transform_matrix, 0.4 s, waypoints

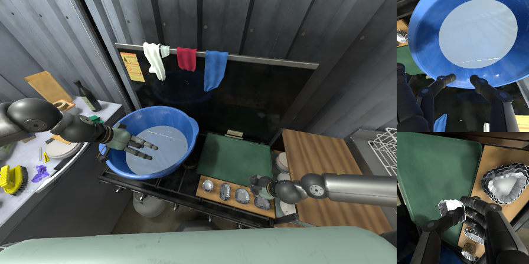R 343 -302 785, 39 5 -92, -92 3 -39, 0, tips 0 -6 142, 23 5 145, 0 9 146, -23 6 145. L 475 252 1006, 41 -28 -87, 57 82 1, 27, tips 0 23 145, 23 -102 129, 0 -21 146, -23 -103 129. Base. Head -2 50. Camera 130 -3 1478, 64 -2 -77, -3 -100 0
right matrix: -0.007 -0.920 0.391 0.343 -0.998 0.028 0.049 -0.302 -0.056 -0.390 -0.919 0.785; gripper: 0.000; thumb: 0.000 -0.006 0.142; index: 0.023 0.005 0.145; middle: 0.000 0.009 0.146; ring: -0.023 0.006 0.145
left matrix: -0.709 0.571 0.415 0.475 0.498 0.821 -0.279 0.252 -0.500 0.009 -0.866 1.006; gripper: 0.027; thumb: 0.000 0.023 0.145; index: 0.023 -0.102 0.129; middle: 0.000 -0.021 0.146; ring: -0.023 -0.103 0.129
base: 0.000 0.000 0.000
head: -0.033 0.874

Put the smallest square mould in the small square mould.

right matrix: 0.660 -0.694 0.286 0.327 -0.750 -0.594 0.289 -0.284 -0.031 -0.406 -0.913 0.785; thumb: 0.000 0.001 0.139; index: 0.023 0.002 0.144; middle: 0.000 -0.001 0.142; ring: -0.023 0.005 0.145
left matrix: -0.709 0.570 0.415 0.474 0.498 0.821 -0.278 0.252 -0.499 0.010 -0.866 1.006; index: 0.023 -0.103 0.129; middle: 0.000 -0.022 0.146
